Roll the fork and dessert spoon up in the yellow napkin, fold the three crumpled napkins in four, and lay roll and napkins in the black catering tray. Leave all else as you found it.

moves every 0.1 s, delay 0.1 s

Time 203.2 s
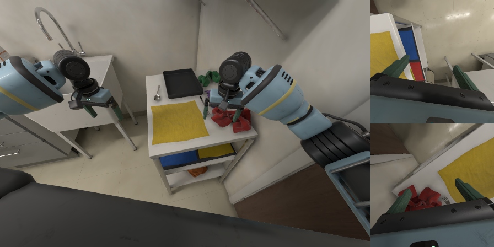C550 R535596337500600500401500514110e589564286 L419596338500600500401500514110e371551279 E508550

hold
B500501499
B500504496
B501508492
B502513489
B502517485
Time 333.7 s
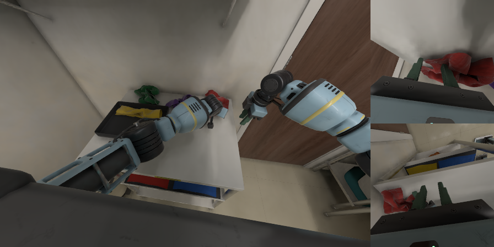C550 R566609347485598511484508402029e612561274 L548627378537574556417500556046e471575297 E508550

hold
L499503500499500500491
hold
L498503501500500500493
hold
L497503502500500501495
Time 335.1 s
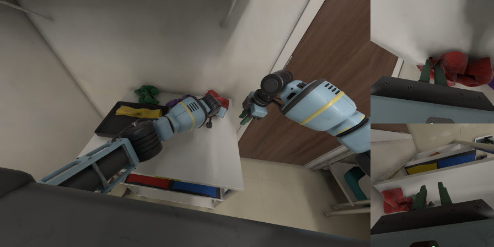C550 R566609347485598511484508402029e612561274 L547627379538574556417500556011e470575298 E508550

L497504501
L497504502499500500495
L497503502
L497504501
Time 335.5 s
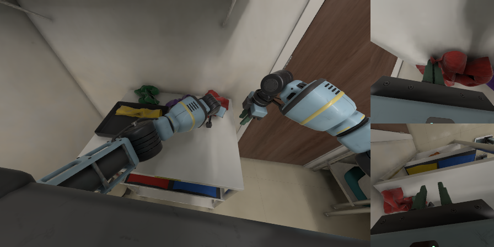C550 R566609347485598511484508402029e612561274 L547627380538574555417501556002e469575298 E508550

hold
L498503500
hold
hold
hold
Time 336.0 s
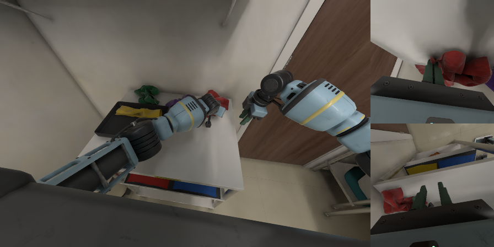C550 R566609347485598511484508402029e612561274 L546627380538574555417501556002e469576298 E508550

R501500500500502500500 L497501499500501502500
R502500500500505500500 L495499497500502503500
R504500501501508500500 L493495494499504504500
R505500501501510500503 L491492492499505504500
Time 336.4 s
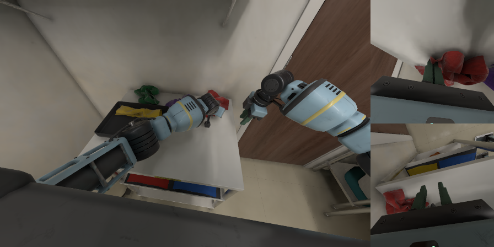C550 R566609347486598512479508403029e613561273 L545627379537575554418498558002e467576298 E508550

R505500501501512500500 L490490491500507505500
R504501502501513500500 L488491491500508506500
R502501504502514501500 L487492491499508506500
R501500505502514502500 L487494491498507506500
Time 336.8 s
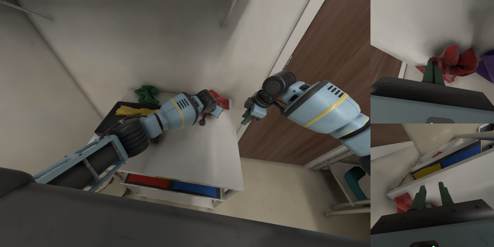C550 R569609348488598516461510408032e614562272 L540623375536579550425492566002e459577301 E508550

R500500507503514502500 L487495491498507506500
R499501509503514502503 L487495492498508506500
R498502511504514502500 L487496492497508505500
R499501513504514502500 L486497493497508505500
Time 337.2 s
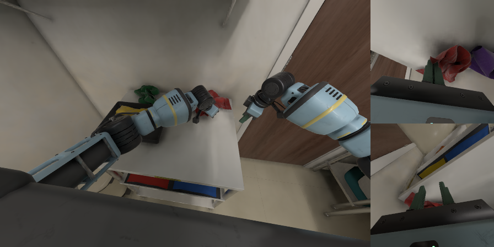C550 R568609352489597523442512419035e614563272 L534620371535583544434488575002e452576303 E508550

R499501514504513502500 L487497493498508506500
R499501514504513502500 L487497493498507506500
R498502514503514502500 L487498493498507506500
R498501514503514502503 L487499493498508505500
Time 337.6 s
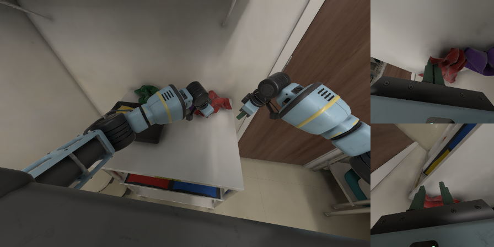C550 R568610357492595530426514434035e611565273 L528619368532587537444486582002e447575305 E508550

R498501514504514502500e494499505 L489499493498508505500
R497502513504513503500 L489500493498507505500
R497502513504513504500 L491499493498507505500
R497503512504513504500 L490500494498507504500
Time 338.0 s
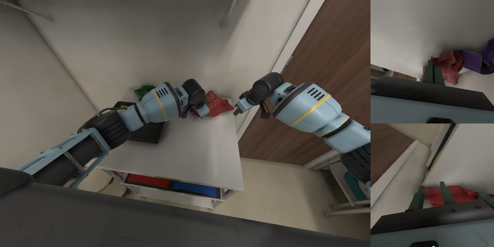C550 R567610363494593536415514449038e608565276 L524619365530590532454484587002e443574306 E508550

R497503513504513504500 L490500495498507504500
R497504513503513505503 L491500494497507504500
R496504513503513505500 L492500494497507504500
R496504513504513505500 L492500495498507504500e495494502
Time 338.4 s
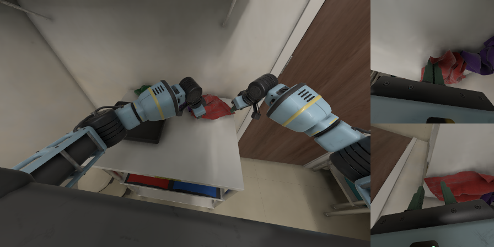C550 R565612369496591542405509471041e605567277 L519619362527593525466485593002e440573306 E508550

R496505514504513504500 L492500495498507504500
R495505514504513504500 L492500495498507504500
R495505512503512504500 L493501495498506504500
R496503510503510504503 L495500496498505503500
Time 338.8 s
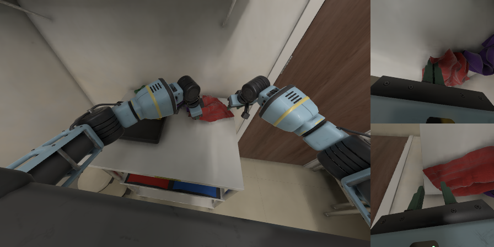C550 R563614375499588547401504491041e600569280 L516619360523595520477486596002e439571307 E508550

R497503508503508503500 L497500497499504502500
R498503505502505502500 L498500498499503501500
R499501503 L499500499500502501500
L499500500
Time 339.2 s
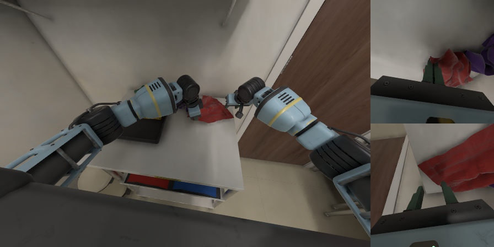C550 R562616378501587550400500501044e596571281 L514619358522596517482487598002e438570307 E508550

R500500500500500500500
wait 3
R499500499499502500500 L499500499500502500500
R499500497497503501496 L497500497500504501500
R498500495495505502500 L494500496500507502500
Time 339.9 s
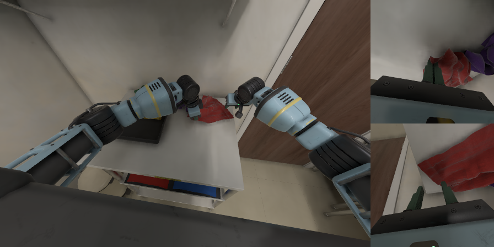C550 R562616378501587550400500502044e596570281 L514619358522596517484486598002e438570307 E508550

R497501493494507502500 L492501494500509503500
R496501491493508502500 L491501493499510504500
R496501490492509503495 L490501492499512504500
R496500490491509503500 L490501491500513504500
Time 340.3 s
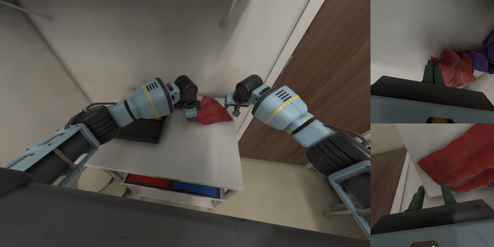C550 R561616375503591541401498512040e593570282 L511619356519597514496486599002e435570307 E508550

R496500490491510503497 L489502491500512504500
R495501490491510503500 L489501491500512505500
R495501489491509503500 L489501492500512505500
R496501489492509502500 L490501491500513504500
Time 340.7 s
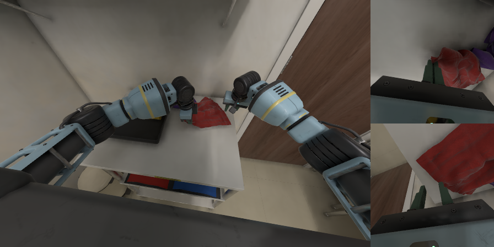C550 R558616370503596528404495527032e589569284 L506620352515598511516487598002e431570307 E508550

R495501489493508502496 L490502491499513503500
R495502489492508502500 L489502490499513503500
R495503490492508502500e493496504 L489502490500513503500
R494503490493508502500e495496503 L489502491500513503500
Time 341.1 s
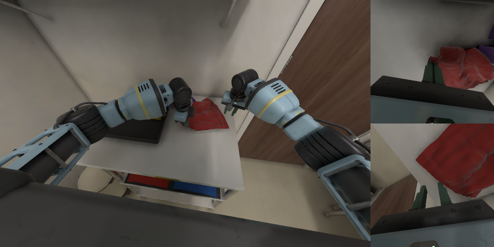C550 R557617366503599516408496539028e586568286 L501620348512599508535488593002e427569307 E508550

R495503489493507502496 L489502491499512503500
R495503490493507502500 L490502491499511503500
R496503491494506502500 L492503492500510503500e493496500
R496502493495504502500 L494502494500508502500
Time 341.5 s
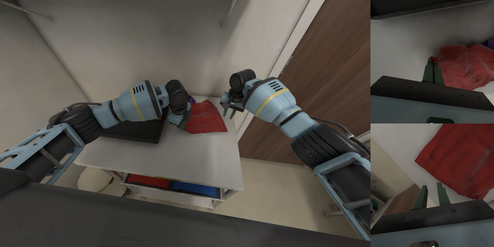C550 R554618361501600505413499550024e584567287 L497621344509599505552491585002e423569306 E508550

R498502496497503501500 L496500497500505502500
R499501498 L498501498
L500500499500501500500
hold
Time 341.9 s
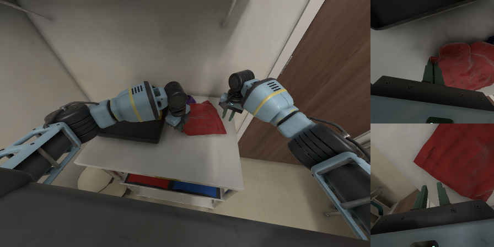C550 R553619359500600500416500554024e583567287 L495622342506600505559492580002e422568306 E508550

L500500500
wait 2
R499500497500501500500
R497501494
R495501490499502500500
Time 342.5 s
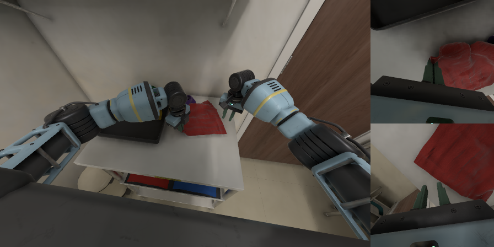C550 R553619358500600500416500554024e583568287 L495622342507600505559492580002e422568306 E508550

R493502488499502500500
R493503486500503500500
R493504485500503500500
R494505486500503500500
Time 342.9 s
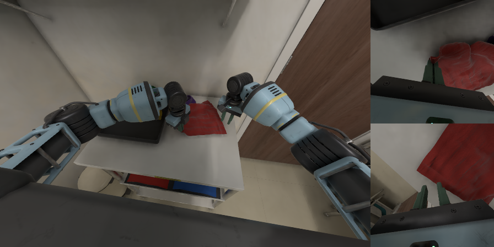C550 R550619353500600500418500557024e586571285 L495622342507600505559492580002e422568306 E508550

R494506487500503501500
R495508488500503501500
R495509490500503500500
R496510491499503500500
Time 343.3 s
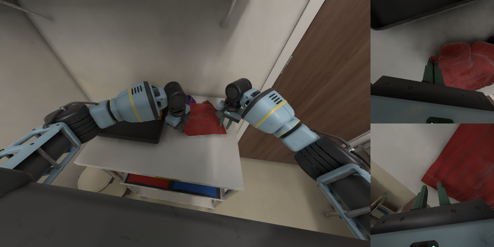C550 R548622348500600500421499561024e589575282 L495622342507600505559492580002e421568306 E508550

R497511493499502500500
R499510496500502500500
R499507498
R500503499
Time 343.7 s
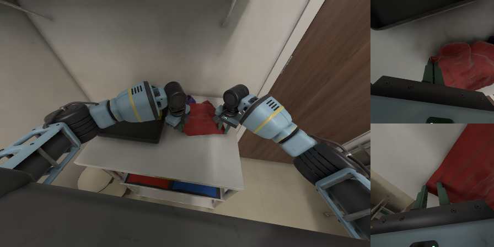C550 R547627345500600500423500564024e590578280 L495622342507600505559492580002e422568306 E508550

hold
R500500500
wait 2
R500501500
R500503500
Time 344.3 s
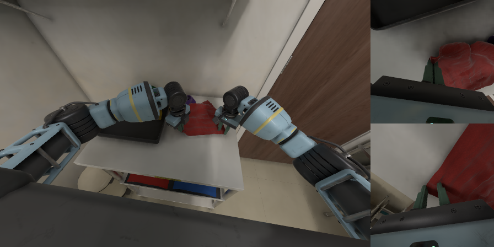C550 R547627344500600500423500564024e590579280 L495622342507600505559492580002e422568306 E508550

R500504500
R500503500
R500503500
R500504500
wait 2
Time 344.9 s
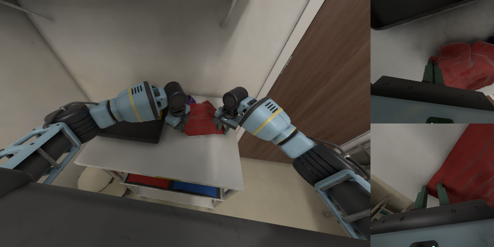C550 R547628345500600500423500564024e590579280 L495622342507600505559492580002e422568307 E508550

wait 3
R500504500500500500492
hold
R500503499
R500503499500500500503
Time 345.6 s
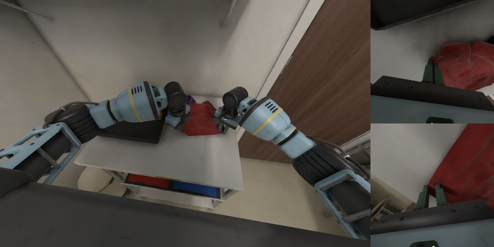C550 R547628345500600500423500564016e590579280 L495622342507600505559492580002e422568307 E508550

R500503499500500500497
R500504499
hold
hold
R501504500499500500495
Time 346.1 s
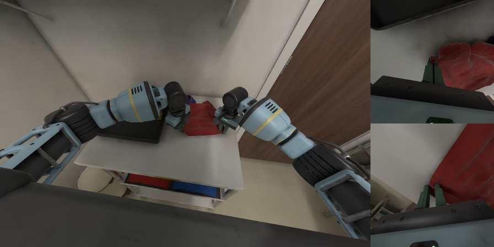C550 R546628345500600500423499564014e590579280 L495622342507600505559492580002e422568307 E508550

hold
hold
hold
R501503499500500500497
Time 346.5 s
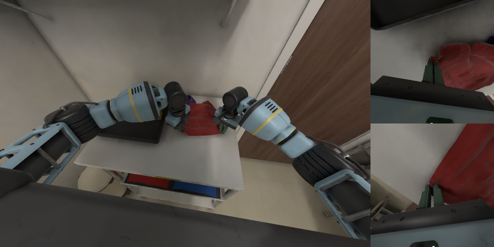C550 R546628345499600500423500564008e590579280 L495622342507600505559492580002e422568307 E508550

hold
R501504500500500500507
hold
hold
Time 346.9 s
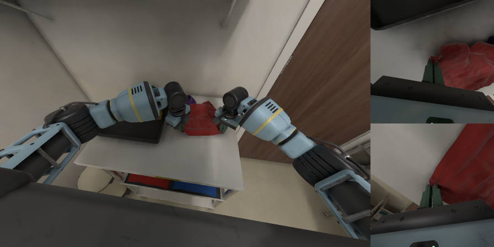C550 R546628345499600500423499564004e590579280 L495622342507600505559492580002e422568307 E508550

hold
R501504499499501499495
hold
R501504500500500500500
hold
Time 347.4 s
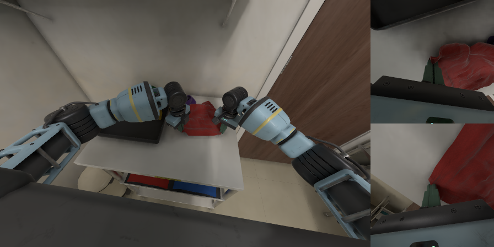C550 R546628345500600500423500564000e589579280 L495622342507600505559492580002e422568307 E508550

hold
R501503499
hold
R501504500
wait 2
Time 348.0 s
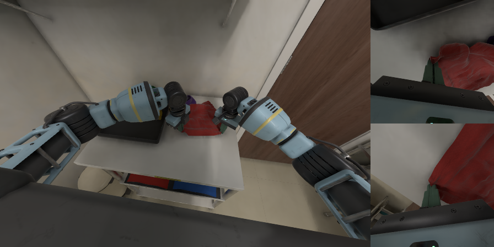C550 R546628345499600500423499564000e590579280 L495622342507600505559492580002e422568307 E508550

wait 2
R501501500
R501500499
R501498498500501499500
R501494497
R500491497500501500500
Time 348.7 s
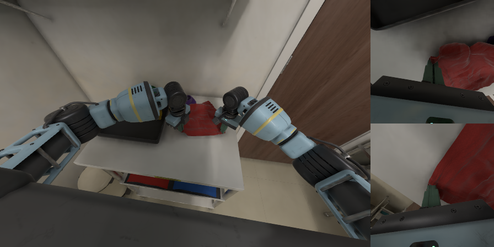C550 R547628344500600500424500565000e590579279 L495622342507600505559492580002e421568306 E508550

R501490498500502500500
R501491498
R500493498
R500495499499501500500
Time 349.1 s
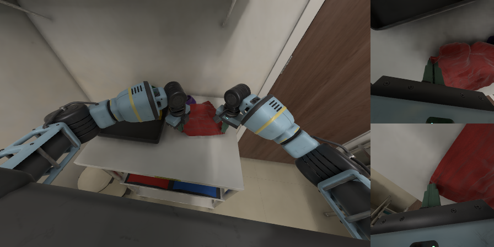C550 R547624343500600500425500566000e591578279 L495622342507600505559492580002e421568306 E508550

R500496499
hold
R500499500
hold
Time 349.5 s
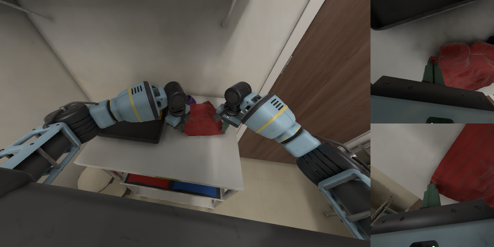C550 R547622342500600499425501567000e591578280 L495622342507600505559492580002e422568306 E508550

hold
R500500500500497500500
R500500501500495500500
R501500502500492500500
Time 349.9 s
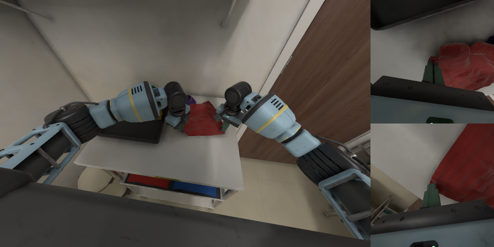C550 R547622343500600499424501564000e591578280 L495622342507600505559492580002e422568306 E508550

R500499502500488500510
R500499502500485500507
R500499503500484500500
R501499503500484500500
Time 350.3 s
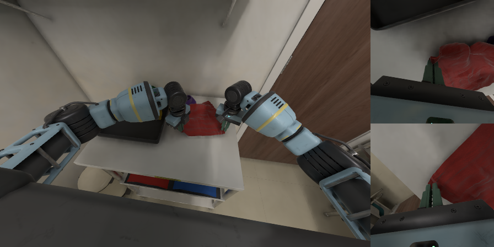C550 R547622344500600499413501549004e591577280 L495622342507600505559492580002e422568306 E508550

R500499503500483500505
R500499503500483500500
R500499503500483500500
R500500503500484500500
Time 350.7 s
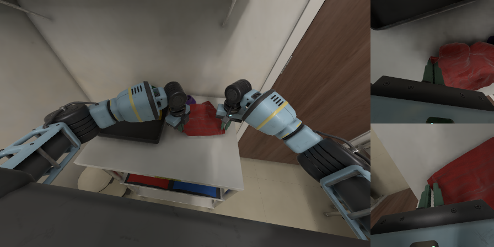C550 R547621345500600500403501525008e591575281 L495622342507600505559492580002e422568306 E508550

R500500502500484500500
R500500502500483500500
R500499502500483500504e502494502
R500499502500483500500
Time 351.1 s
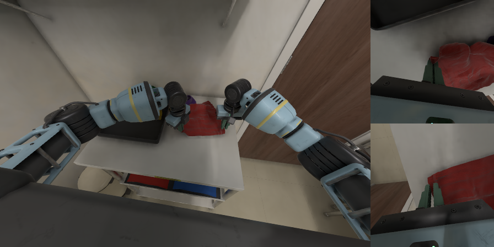C550 R547621346500600500400500500008e591574282 L495622342507600505559492580002e422568306 E508550

R500500502500484500500
R500500501500484500500
R500500501500483501504
R500500501500483501500
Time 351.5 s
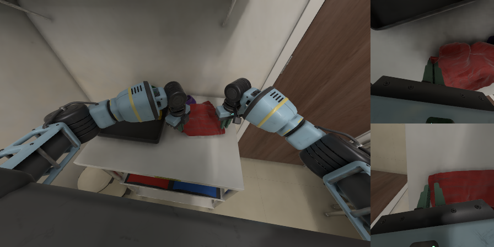C550 R547621346500600500403500478012e591572283 L495621342507600505559492580002e421568306 E508550

R500500501500483500500
R499500500500483500500
R499500500500484500500
R500500500500484500500
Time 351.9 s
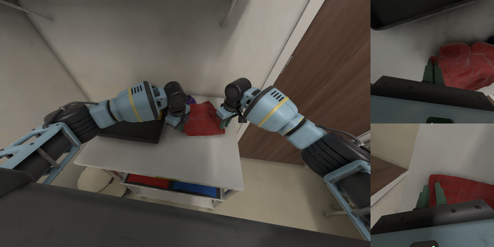C550 R547621347499600500413499450016e592571283 L495621342507600505559492580002e421568306 E508550

R500500500500483500504
R499501500500483500500
R499501500500484500500
R498500500500484500500
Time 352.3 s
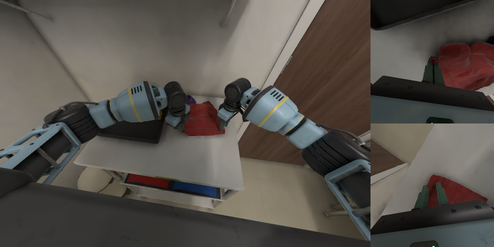C550 R547621347500600500429500430020e592570283 L495621342507600505559492580002e421568306 E508550

R499500500500483500503e501495501
R499501500500483500500
R499501501500484500500
R498502500500484500500
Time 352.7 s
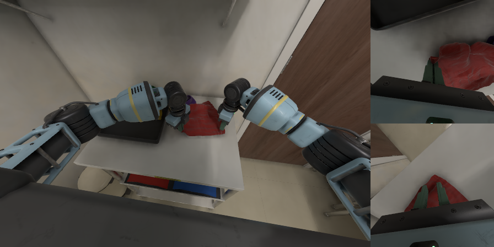C550 R546621347499600500449500414023e592569283 L495622342507600505559492580002e421568306 E508550

R498501500500483500503
R499501500500483500500
R499502500500483500500
R498502500500484500500
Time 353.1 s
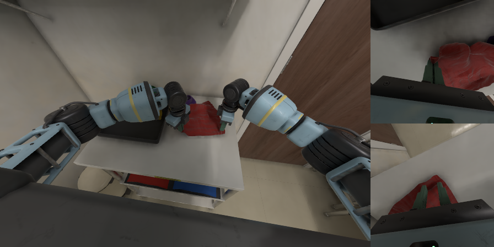C550 R546622347499600500472500404026e591568284 L495622342507600505559492580002e422568306 E508550

R498502501500484500500
R498501501500483500500
R498502500500483500503
R498502500500485500500
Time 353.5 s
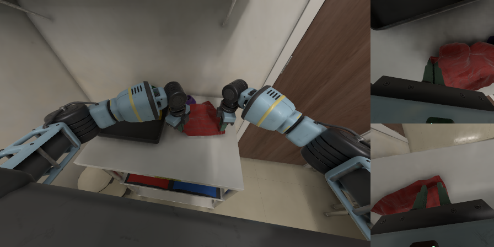C550 R545622347499600500498500400026e591568284 L495622342507600505559492580002e422568306 E508550

R499501500500488500500
R499500500500491500500
R499501500500493500500
hold
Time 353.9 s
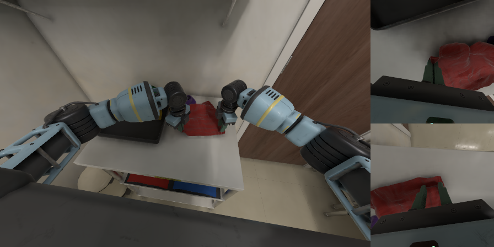C550 R544623347500600499515499401029e590568284 L495622342507600505559492580002e421568306 E508550

hold
hold
R501501500
R501502499501499500500
R501504498501498500500
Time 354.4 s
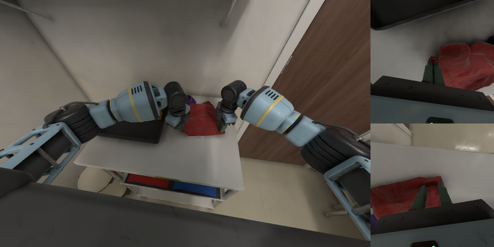C550 R544624347500600500517500401029e590568284 L495622342507600505559492580002e422568306 E508550

R502506498500498500500
R502507498500498500500e502499499
R502507498
R501505498500499500500
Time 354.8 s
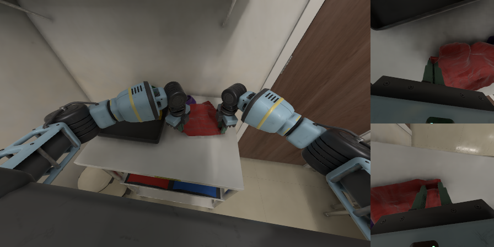C550 R545626346500600500520500402029e591569284 L495622342507600505559492580002e422568306 E508550

R501504498500499500500
hold
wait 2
R500501500
R500503500
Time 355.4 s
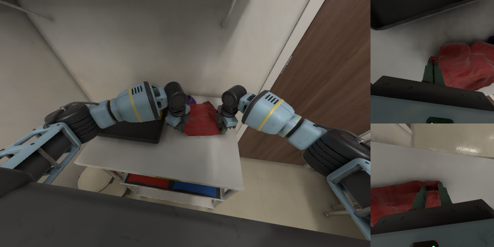C550 R545628346500600501521501402029e592569283 L495622342507600505559492580002e422568306 E508550

R500504500
R500504500
R500504500
hold
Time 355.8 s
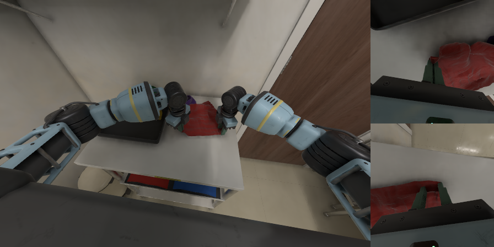C550 R545629346500600501521501402029e592570283 L495622342507600505559492580002e422568307 E508550

hold
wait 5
R500504500500500500495
hold
hold
